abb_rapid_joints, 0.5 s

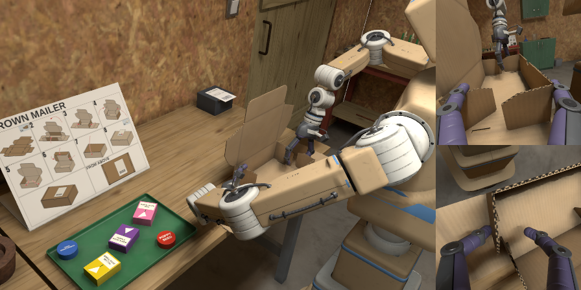R joints 92 25 -115 102 -47 -1 96, 372 -113 839, 3 32 -95, 36 88 31, 51, tips 0 -35 146, 0 33 146. L joints 49 35 -80 61 -32 63 109, 376 100 873, -10 -99 -6, -99 10 -9, 126, tips 0 73 146, 0 -72 147. Torso joints 508. Base. Camera -100 960 1603, 51 -67 -54, -76 -64 8
T_ROB_R: MoveAbsJ [91.7,25.5,-114.6,102.5,-47.4,-1.5,96.2], vmax, fine, tool0;
T_ROB_R: g_MoveTo 51.1;
T_ROB_R: Set_thumb [0.0,-34.8,146.5];
T_ROB_R: Set_index [0.0,32.9,146.4];
T_ROB_L: MoveAbsJ [48.9,35.1,-80.2,61.3,-32.3,62.9,109.0], vmax, fine, tool0;
T_ROB_L: g_MoveTo 126.1;
T_ROB_L: Set_thumb [0.0,73.2,146.1];
T_ROB_L: Set_index [0.0,-72.3,146.7];
Set_torso [508.1];
Set_base [0.0,0.0,0.0];

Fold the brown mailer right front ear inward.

T_ROB_R: MoveAbsJ [91.1,13.9,-114.0,102.7,-46.7,-5.4,94.9], vmax, fine, tool0;
T_ROB_R: g_MoveTo 49.3;
T_ROB_R: Set_thumb [0.0,-32.6,146.2];
T_ROB_R: Set_index [0.0,32.7,147.0];
T_ROB_L: MoveAbsJ [48.8,34.4,-80.8,59.6,-33.3,63.3,110.5], vmax, fine, tool0;
T_ROB_L: g_MoveTo 124.4;
T_ROB_L: Set_thumb [0.0,71.3,146.9];
T_ROB_L: Set_index [0.0,-70.7,147.1];
